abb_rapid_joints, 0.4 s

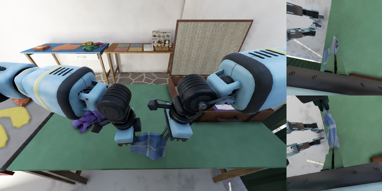R joints 141 34 -114 130 -73 60 -2, 341 -84 1028, -1 18 -98, 100 1 -1, 3. L joints 125 26 -102 126 97 -70 9, 338 41 1002, -1 -14 -99, 100 2 -1, 3. Torso joints 455. Base. Head 0 41. Camera 168 1 1378, 75 0 -66, 0 -100 0
T_ROB_R: MoveAbsJ [140.8,33.5,-113.6,130.0,-72.9,59.8,-2.5], vmax, fine, tool0;
T_ROB_R: g_MoveTo 2.6;
T_ROB_L: MoveAbsJ [125.3,26.2,-101.6,125.9,97.3,-70.2,8.6], vmax, fine, tool0;
T_ROB_L: g_MoveTo 3.4;
Set_torso [454.9];
Set_base [0.0,0.0,0.0];
Set_head [0.0,41.3];

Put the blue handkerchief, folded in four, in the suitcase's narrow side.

T_ROB_R: MoveAbsJ [140.7,33.5,-113.6,129.8,-72.8,59.8,-2.6], vmax, fine, tool0;
T_ROB_R: g_MoveTo 1.0;
T_ROB_L: MoveAbsJ [125.3,26.2,-101.6,125.8,97.3,-70.2,8.5], vmax, fine, tool0;
T_ROB_L: g_MoveTo 5.3;
Set_base [20.7,-51.3,0.0];
Set_head [-0.1,41.3];
